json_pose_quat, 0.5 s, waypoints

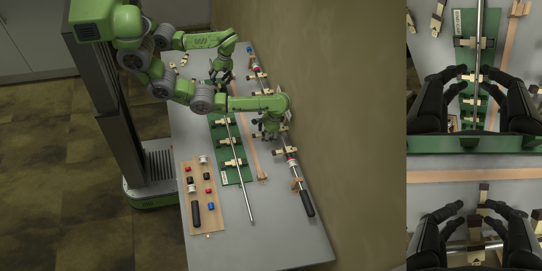R 590 -296 52, -4 11 -99, 1 99 11, 39, tips 19 -27 147, 18 28 147, -18 27 147, -18 -28 146. L 426 -6 135, -11 0 -99, 99 0 -11, 25, tips 19 21 147, 18 -21 146, -18 -20 146, -18 21 146. Base. Camera 179 -1058 1231, 9 56 -82, 99 -17 -1
{"right": {"position": [0.590, -0.296, 0.052], "rotation": [0.018, -0.004, -0.998, -0.055], "gripper": 0.039, "thumb": [0.019, -0.027, 0.147], "index": [0.018, 0.028, 0.147], "middle": [-0.018, 0.027, 0.147], "ring": [-0.018, -0.028, 0.146]}, "left": {"position": [0.426, -0.006, 0.135], "rotation": [0.037, -0.706, -0.706, 0.039], "gripper": 0.025, "thumb": [0.019, 0.021, 0.147], "index": [0.018, -0.021, 0.146], "middle": [-0.018, -0.020, 0.146], "ring": [-0.018, 0.021, 0.146]}, "base": [0.000, 0.000, 0.000]}

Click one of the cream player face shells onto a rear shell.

{"right": {"position": [0.581, -0.289, 0.117], "rotation": [-0.022, 0.000, -0.999, -0.040], "gripper": 0.031, "thumb": [0.019, -0.021, 0.146], "index": [0.018, 0.020, 0.145], "middle": [-0.018, 0.020, 0.145], "ring": [-0.018, -0.021, 0.145]}, "left": {"gripper": 0.026, "index": [0.018, -0.021, 0.147]}}
